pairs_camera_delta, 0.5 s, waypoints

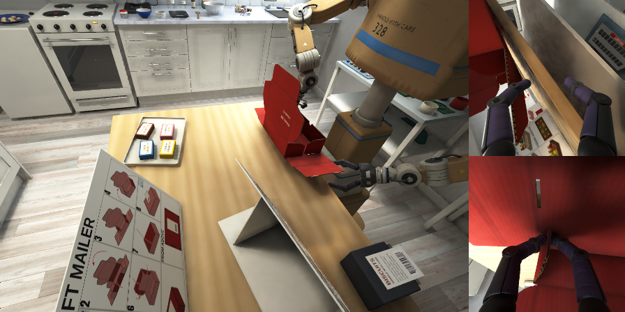R 196 -153 1032, -44 70 57, 22 70 -68, 0, tips 0 -7 145, 0 7 145. L 372 75 853, -85 5 52, 22 94 26, 56, tips 0 38 146, 0 -35 146. Base. Camera 1465, 6 -71 -70

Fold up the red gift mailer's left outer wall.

R: position x=+1 y=-2 z=-1 rotation rx=+0.2 ry=+0.2 rz=-0.5 grip=+1 thumb thumb_x=+0 thumb_y=+16 thumb_z=-8 index index_x=+0 index_y=-22 index_z=-12 | L: position x=-11 y=-42 z=-20 rotation rx=-2.1 ry=+1.8 rz=-3.6 grip=+6 index index_x=+0 index_y=-6 index_z=+1 | base forward=+0 left=+0 turn_left=+0.0
